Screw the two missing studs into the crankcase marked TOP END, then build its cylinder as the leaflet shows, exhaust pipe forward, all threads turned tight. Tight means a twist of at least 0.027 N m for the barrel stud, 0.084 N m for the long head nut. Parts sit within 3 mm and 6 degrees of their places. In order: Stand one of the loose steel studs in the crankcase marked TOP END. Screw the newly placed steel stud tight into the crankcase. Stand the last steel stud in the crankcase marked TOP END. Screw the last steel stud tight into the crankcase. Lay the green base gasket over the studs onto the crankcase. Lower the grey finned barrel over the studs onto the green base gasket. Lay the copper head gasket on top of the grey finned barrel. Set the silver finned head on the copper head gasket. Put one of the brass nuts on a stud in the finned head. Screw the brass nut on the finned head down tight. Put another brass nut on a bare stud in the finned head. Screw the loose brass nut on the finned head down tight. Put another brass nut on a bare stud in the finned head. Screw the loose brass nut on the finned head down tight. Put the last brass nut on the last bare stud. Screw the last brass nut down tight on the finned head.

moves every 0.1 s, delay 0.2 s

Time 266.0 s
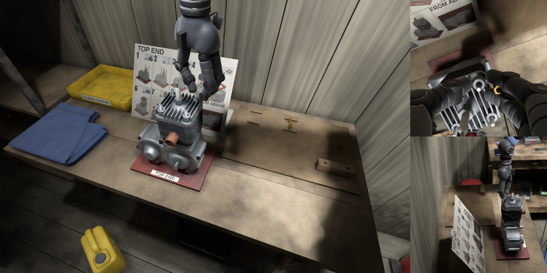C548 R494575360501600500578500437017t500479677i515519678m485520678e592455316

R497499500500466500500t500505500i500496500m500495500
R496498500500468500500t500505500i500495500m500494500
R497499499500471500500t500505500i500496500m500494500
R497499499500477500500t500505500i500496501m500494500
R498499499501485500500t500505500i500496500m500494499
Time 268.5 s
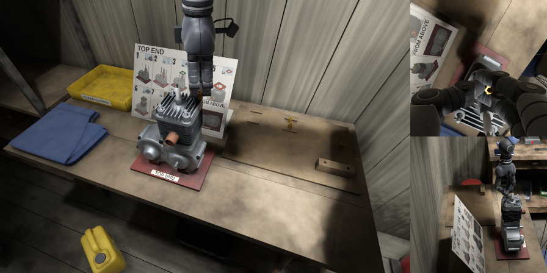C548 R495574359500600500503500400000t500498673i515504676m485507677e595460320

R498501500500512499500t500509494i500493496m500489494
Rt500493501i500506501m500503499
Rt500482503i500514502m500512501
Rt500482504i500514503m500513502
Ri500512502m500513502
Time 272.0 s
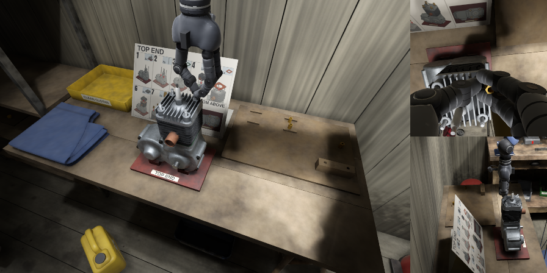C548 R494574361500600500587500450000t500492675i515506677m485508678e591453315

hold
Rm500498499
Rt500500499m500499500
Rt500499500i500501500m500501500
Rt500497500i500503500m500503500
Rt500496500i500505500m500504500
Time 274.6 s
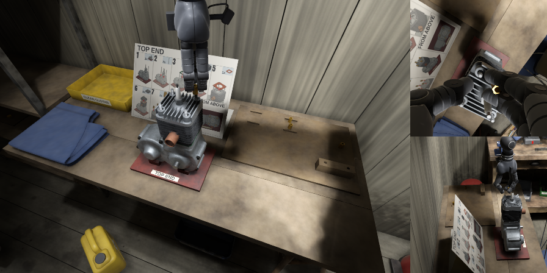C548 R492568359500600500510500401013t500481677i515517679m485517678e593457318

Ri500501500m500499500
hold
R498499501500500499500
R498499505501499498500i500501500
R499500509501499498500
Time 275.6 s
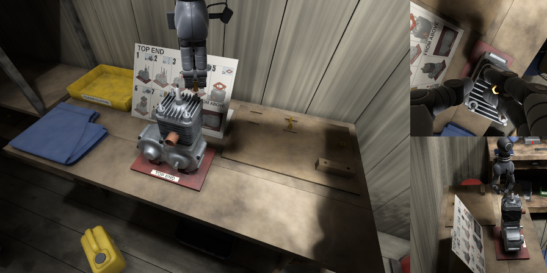C548 R493569364503600501507501400013t500481677i515517678m485517678e590457319

R498504499
R499501499m500500499
hold
hold
hold
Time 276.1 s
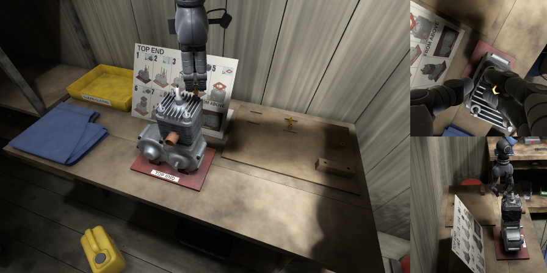C548 R493572365503600501507501400013t500481677i515517678m485517678e590459321

Rm500499500
R498500499501501500500
R499501499
R499502499
R499502499m500499500
R498503499
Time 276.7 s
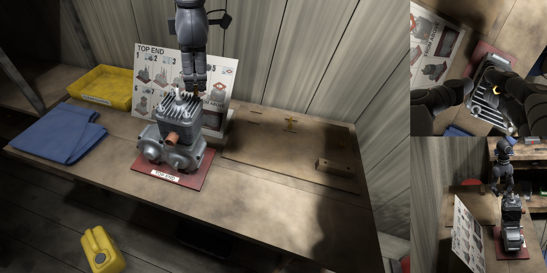C548 R493572365503600502506502400014t500481677i515518678m485518678e590459321

R498502499e500501501
R499502499e500501501
R499500499i500501501m500498500e501501501
Re501502501
hold
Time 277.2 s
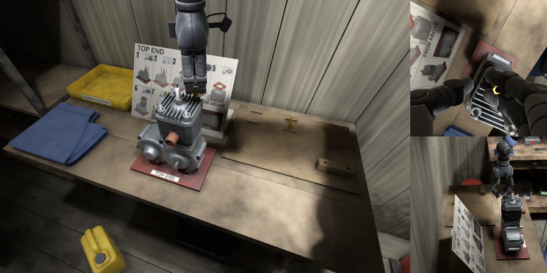C548 R493574365503600502506502400014t500481677i515518678m485518678e590459321

hold
R498500499
R498502499
R499503499
hold
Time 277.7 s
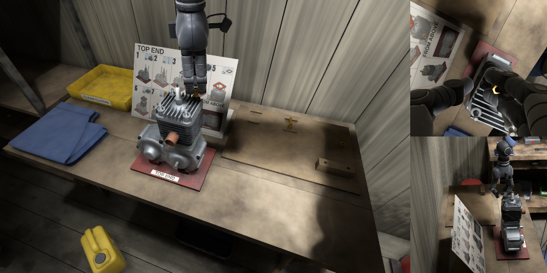C548 R493574365503600502506502400013t500481677i515518678m485517678e590460321

R499500499
R499500499500501500500
R500500499500506500500i500500499
R502499500500513500500
R504499499500521500500
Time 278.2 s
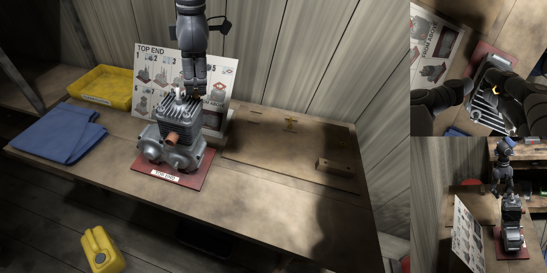C548 R493575365502600502505502400013t500481677i515517678m485517678e590460322

R505499499500528500500i500501500e508507504
R506500497500534500500e506501500
R506499496500537500500e503494494
R506499495499538500500i500501501e505497496
R506499494499539500500e509505501
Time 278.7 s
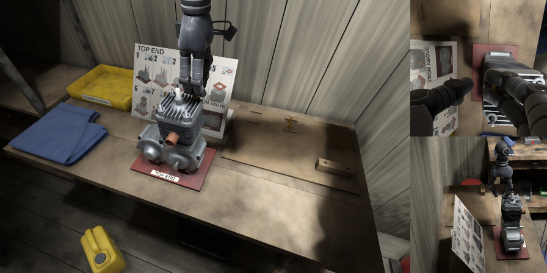C548 R496576365503600501459502409013t500481677i515517678m485517678e593462323

R505499494500539500500e511509504
R505499493500539500500e505498495
R503499492499538500500e503495494
R501499491499539499500m500499499e506502499
R500500491500539500500i500499500e509510505
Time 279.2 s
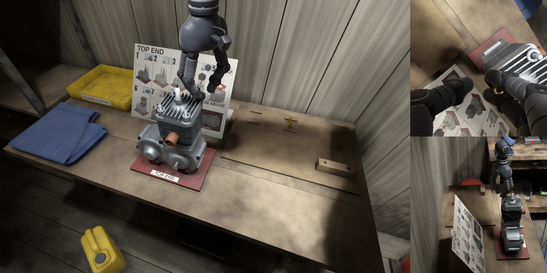C548 R499575362502600499410501457014t500481677i515519679m485518678e597462321

R500499491500538500500e510511505
R499499491500537500500e508508504
R498499492499535500500e501496496
R497499493499531500500i500499499e500493494
R497499494500526500500e501499498
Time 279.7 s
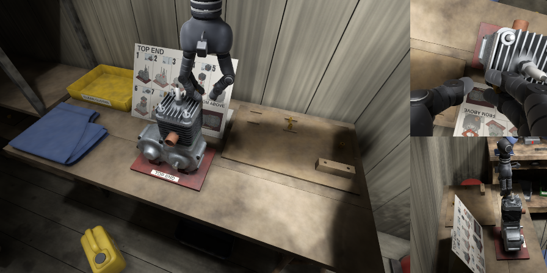C548 R500575357501600498403501523014t500481677i515518679m485517678e600464321

R497499496500519500500
R498499497500514500500
Rm500500501
hold
hold
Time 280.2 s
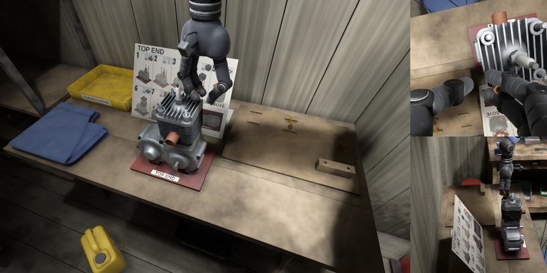C548 R499575355500600498418501557013t500481677i515518678m485517678e601463320

R499498500
R499497500
R499497500i500498500
R499496500
R499495500m500499499
R499495500
R499496500i500498499
R498497500500500500500
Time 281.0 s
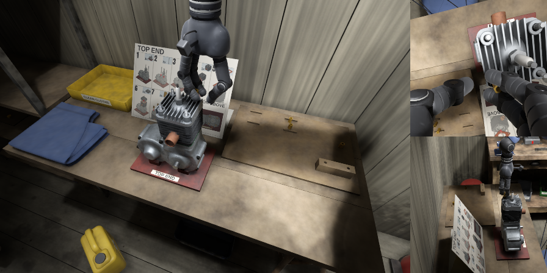C548 R499575355500600497418502557014t500481677i515518678m485518679e601463320

hold
R499498500
Ri500501500
Ri500502500
hold
R499496500m500501500
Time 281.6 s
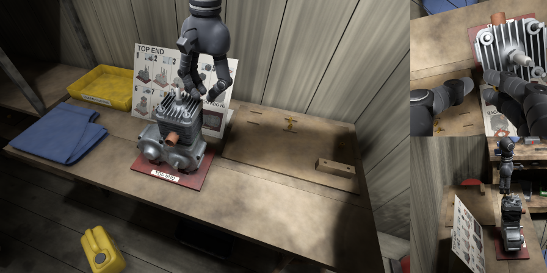C548 R499574355500600497418502558012t500481677i515516677m485517678e601462320

R499492500t500498500i500505501m500503500
R499484500500497500500i500506501
R498479499500491500500t500498500
R497481499501477500500i500502501e495484488
R497487500501463500500e492483487
R496491501501456500500i500499500e491485489
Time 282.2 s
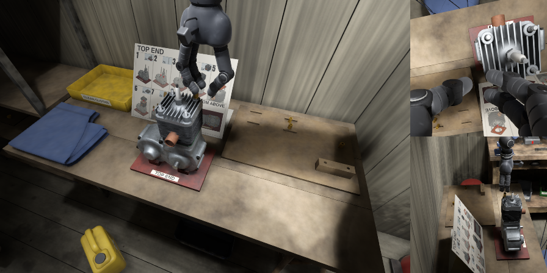C548 R499568355500600497415501553018t500479677i515520678m485519678e601460317

R495494502501454500500e491488491
R495494503501455500500e491488491
R494494503501454500500e491489491
R494494502501455501500i500499500e492489491
R494495502501454501500e493489491
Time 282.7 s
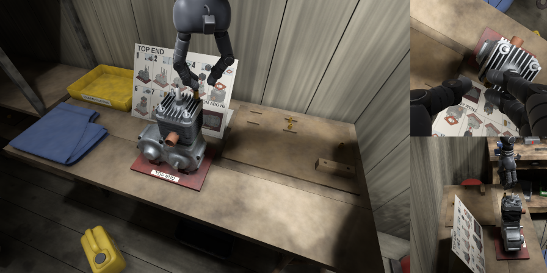C548 R498564356501600499402501481018t500479677i515520678m485520678e596451311

R495496502501458501500e493490492
R496499502501463500500
R496505501501473500500
R497511500500481500500
R498514499500490501500
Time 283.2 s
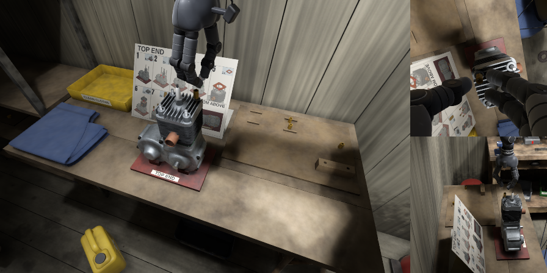C548 R496563358501600500442500418018t500479677i515520678m485520678e591446307

R499511499
R499506499
hold
hold
R499499499
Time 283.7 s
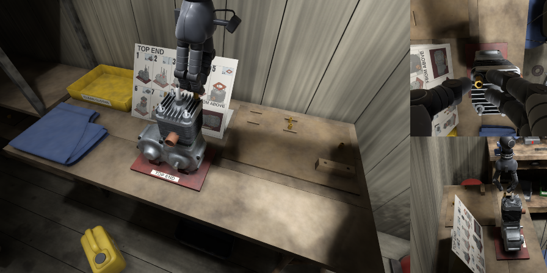C548 R495568358500600500458500409018t500479677i515520678m485520678e591448309

hold
hold
hold
R499499500
hold
hold
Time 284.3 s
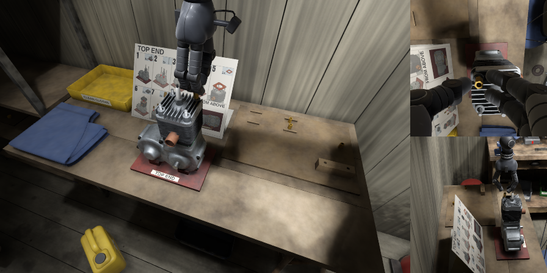C548 R495568358500600500458500409018t500479677i515520678m485520678e592448309

hold
R499504498
R499509498
R499511499
R498510499e497503504
R498507499e497502503
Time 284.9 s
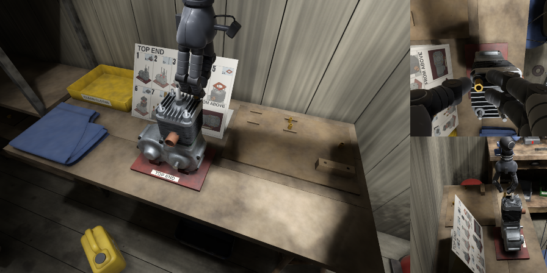C548 R496571358500600500458500409018t500479677i515520678m485520678e592449310

R498504498e499503503
hold
hold
hold
R499499500500484499500
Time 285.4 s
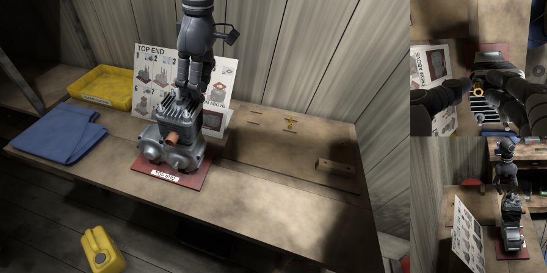C548 R495574358500600500458500409018t500479677i515520678m485520678e591450311

R499499501500466499500
R498499502500455499500e490490492
R498499502501452500500
R498499503501450500500e490488490
R498498502500450500500
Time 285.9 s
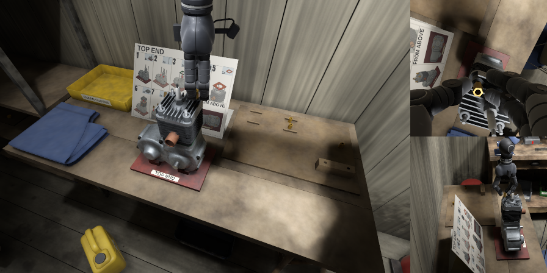C548 R495574359501600499505499400018t500479677i515520678m485520678e588447309

R497499502500449500500t500505500i500495500m500496500e487488490
R496499501500449500500
R495498501501448500500t500505500i500495500m500496500
R495498501501447501500t500505500i500494500m500496500e486489489
R495499499500449501500t500500499i500495500m500496500e485489488
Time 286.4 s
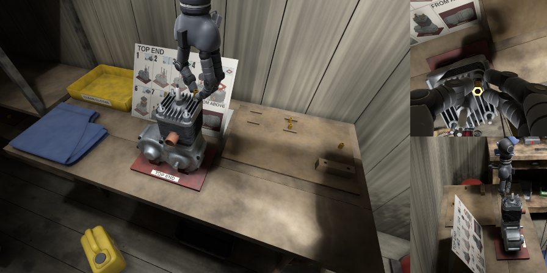C548 R495574360501600499582499443011t500483677i515516678m485517678e582441304

R496499498500459500500t500499500i500494500m500499501
R498499498500475500500i500494500m500501500
R499499500500501500500t500507498i500497498m500496498
R501500500500526500500t500513495i500494496m500492496
R502500500500543500500t500514494i500494496m500491496e514511512
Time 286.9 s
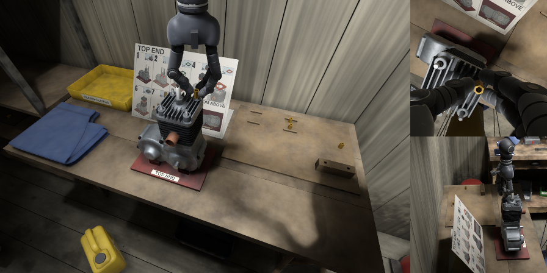C548 R494574360501600499600499507006t500483677i515508678m485515678e575435298

R503499499500550500500t500513494m500490496
R503499497500552500500t500514494i500496498m500489496
R503499496500553499500i500497498e515513513
R502499496500553499500i500497499e512512512
R501499496500552499500e511512512
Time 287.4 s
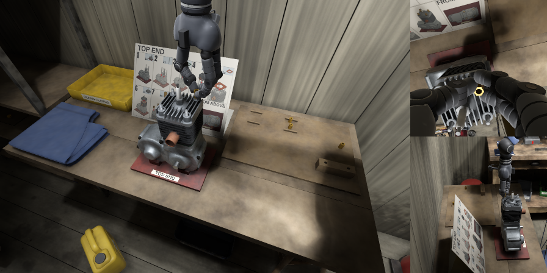C548 R495574360500600500575500434000t500487676i515502674m485513677e583441303

R501499495499551500500e512513512
R501499495499550500500e511513512
R500499495500551500500t500512495m500491496e510514512
R499499495500541499500t500505498i500499500m500496499e507511510
R499499496499527499500t500499500i500501500m500500499e504508507
